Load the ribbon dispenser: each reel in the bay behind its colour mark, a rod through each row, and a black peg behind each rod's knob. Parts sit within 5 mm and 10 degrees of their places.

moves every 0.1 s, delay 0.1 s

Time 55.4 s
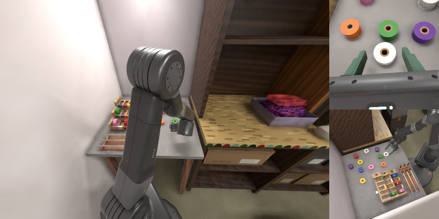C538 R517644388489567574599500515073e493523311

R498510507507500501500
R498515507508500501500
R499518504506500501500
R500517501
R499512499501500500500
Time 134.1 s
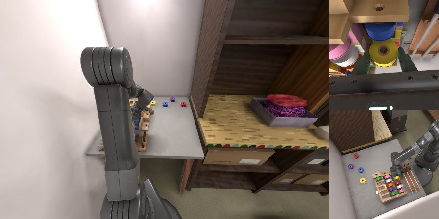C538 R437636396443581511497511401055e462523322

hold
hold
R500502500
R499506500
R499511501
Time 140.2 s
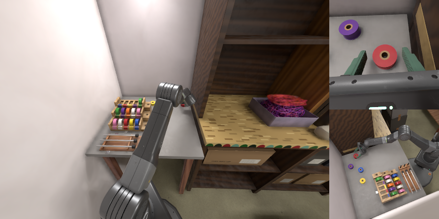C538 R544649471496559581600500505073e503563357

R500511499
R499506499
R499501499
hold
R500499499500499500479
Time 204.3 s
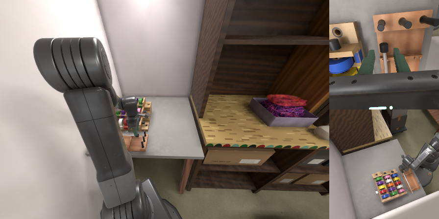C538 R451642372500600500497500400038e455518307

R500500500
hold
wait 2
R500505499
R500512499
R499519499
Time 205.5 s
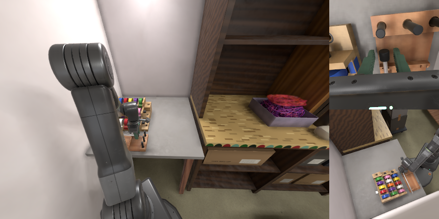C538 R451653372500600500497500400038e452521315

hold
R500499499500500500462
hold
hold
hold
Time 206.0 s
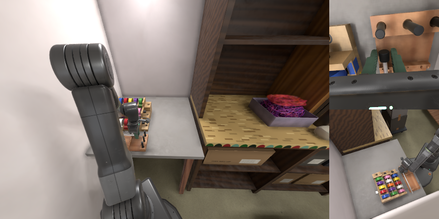C538 R451653372500600500497500400020e452521315

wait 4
R500496499
R501491500
R503480501
R506470503
R513463508
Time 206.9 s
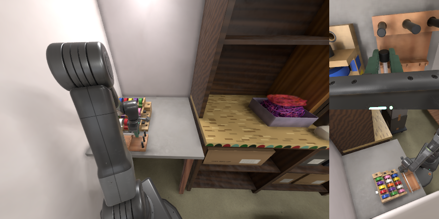C538 R452647372500600500497500400020e454518309

R520460514
R526462519
R531466522
R535471525
R537475528
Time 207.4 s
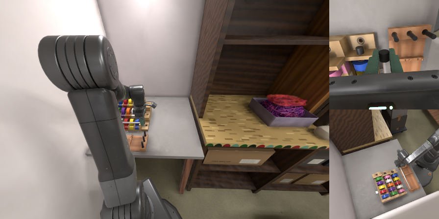C538 R463628381500600500497500400020e460517305

R538480529
R538482529
R539484530
R539487531
R539490532
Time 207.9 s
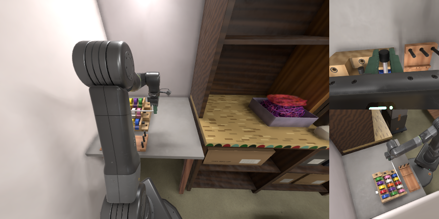C538 R484617397500600500497500400020e466520315

R539492532
R538495533
R538498534
R536502535
R534507535
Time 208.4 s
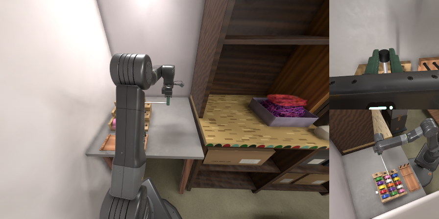C538 R506614415500600499497499400020e475530332

R528514535
R522520533
R513522526
R505521518
R501513509
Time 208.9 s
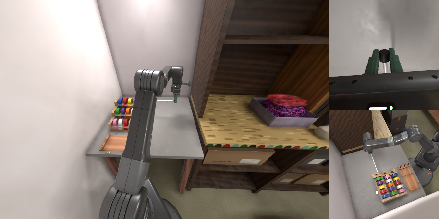C538 R520623434500600499497499400020e483547350

R499506503
hold
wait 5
R499498498
hold
R500499498
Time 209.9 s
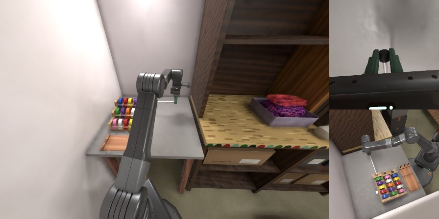C538 R520627437500600500497500400020e483550353

R500499498
R499499498
R496499498
R492499499
R487499499
R484499499
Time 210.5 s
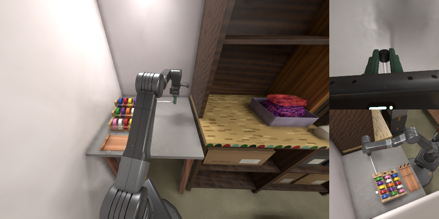C538 R517627437500600500497500400020e482549353

R484498499
R484498499
R482499499
R480499499
R475499499
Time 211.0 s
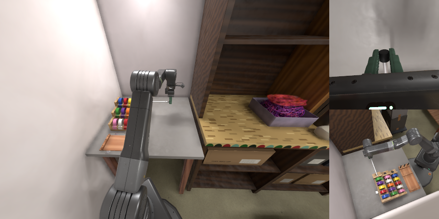C538 R507627437500600500497500400020e477547352

R469499499
R466498499
R466498500
R466499500
R466499500
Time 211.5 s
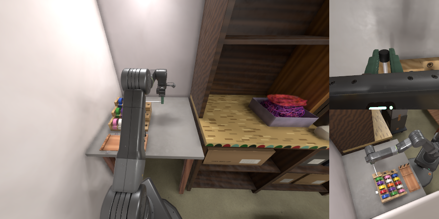C538 R489627438500600500497500400020e469544350

R466498499
R466498499
R466499499
R467499500
R471499500
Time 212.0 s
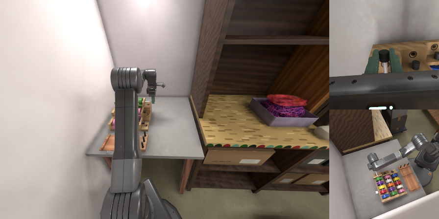C538 R471627438500600500497500400020e460543349

R476499499
R481499499
R484498499
R487499499
R491499499501500500512
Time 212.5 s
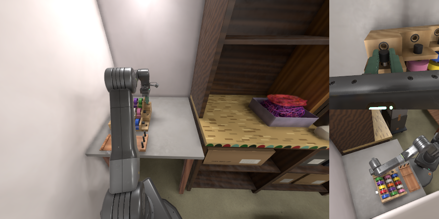C538 R461627438500600500497500400020e456543349

R495499499
hold
hold
hold
hold
R500493498
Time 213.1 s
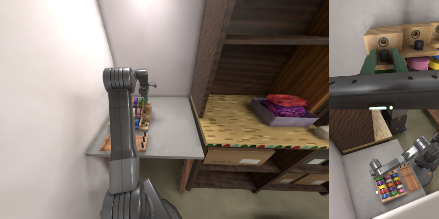C538 R460627438500600500497500400032e455543349

R500486496
R500479487
R501476475
R502480462
R502488453
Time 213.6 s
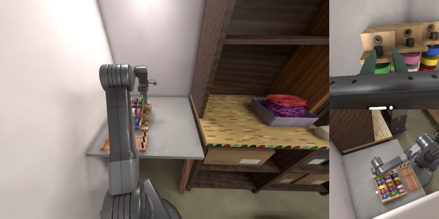C538 R460619433500600501497501400032e456538342

R502494448
R503497447499500500496
R503500448
R502501448
R502502448
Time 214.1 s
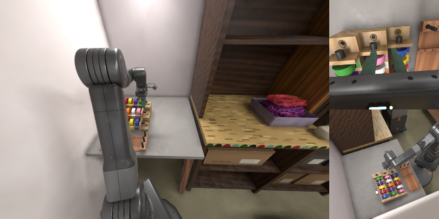C538 R461616407500600500497500400028e458523320

R502503448
R503505448
R503507448
R503509449
R502511450
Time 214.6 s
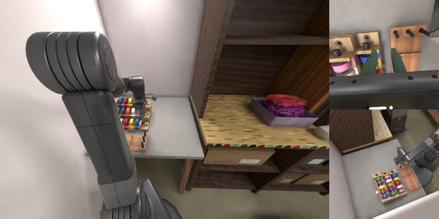C538 R463620376500600500497500400028e461514293

R502514451
R502517453
R502521462
R502523472
R501517484
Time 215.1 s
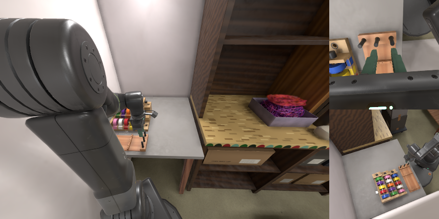C538 R464628354500600500497500400028e463512281

R500509493
hold
hold
hold
R500500500
hold
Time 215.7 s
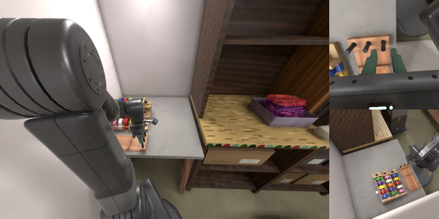C538 R464633349500600500497500400028e463512281

R500501501
hold
hold
R500500500
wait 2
R499505500
